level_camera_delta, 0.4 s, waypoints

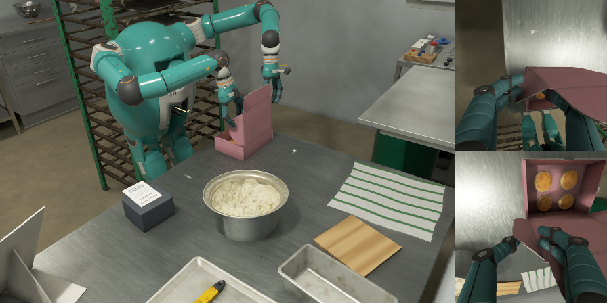R 8 617 1209, 22 97 3, 60 -16 78, 23, tips 0 -21 146, 12 18 146, -12 18 146. L 152 615 1372, 1 97 -23, -64 -17 -75, 24, tips 0 21 146, 12 -19 146, -12 -22 147. Base. Camera 790, -2 53 85, 100 4 0

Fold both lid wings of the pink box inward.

R511499533506532499498t500502500i500500500m500501501 L472499487497469506497t500500500i500500501m500505498 B500500500
